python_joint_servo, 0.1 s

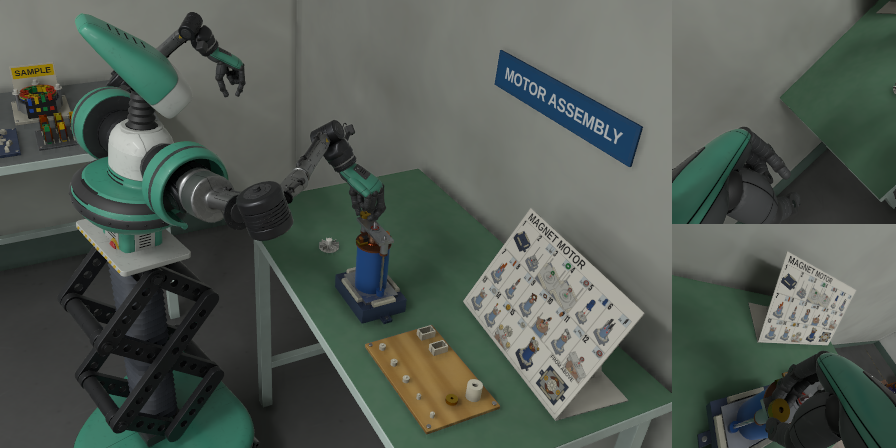R joints 21 104 -2 126 72 -95 93, 402 -428 233, -1 1 -100, 48 -88 -1, 18, tips 17 28 124, 24 61 125, 6 61 125, -10 40 61, -21 40 55. L joints 84 58 -35 123 -94 101 -146, 411 184 338, -1 0 -100, -91 42 1, 8, tips 15 -31 124, 15 -63 126, 7 -44 74, -10 -40 66, -22 -39 59. Torso joints 260. Base. Camera -631 -1512 1161, 55 64 -54, 77 -64 3
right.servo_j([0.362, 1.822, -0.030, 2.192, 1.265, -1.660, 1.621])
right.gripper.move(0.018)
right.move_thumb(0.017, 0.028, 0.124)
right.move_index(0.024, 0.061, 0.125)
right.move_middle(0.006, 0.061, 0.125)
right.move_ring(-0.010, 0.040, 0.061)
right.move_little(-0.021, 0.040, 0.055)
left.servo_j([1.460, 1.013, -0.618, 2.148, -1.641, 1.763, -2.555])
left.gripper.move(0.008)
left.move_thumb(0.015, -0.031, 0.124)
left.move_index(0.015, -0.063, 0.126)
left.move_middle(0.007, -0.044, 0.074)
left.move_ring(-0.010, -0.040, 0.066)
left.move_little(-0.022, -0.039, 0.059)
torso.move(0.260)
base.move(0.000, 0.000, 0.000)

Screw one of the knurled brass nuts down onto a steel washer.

right.servo_j([0.048, 2.020, 0.177, 2.097, 1.435, -1.702, 1.967])
right.gripper.move(0.003)
right.move_thumb(0.015, 0.044, 0.119)
right.move_index(0.023, 0.054, 0.122)
right.move_middle(0.006, 0.054, 0.122)
right.move_ring(-0.010, 0.040, 0.059)
right.move_little(-0.021, 0.040, 0.054)
left.servo_j([1.460, 1.011, -0.619, 2.151, -1.642, 1.763, -2.551])
left.gripper.move(0.007)
left.move_index(0.015, -0.062, 0.125)
left.move_little(-0.021, -0.039, 0.059)
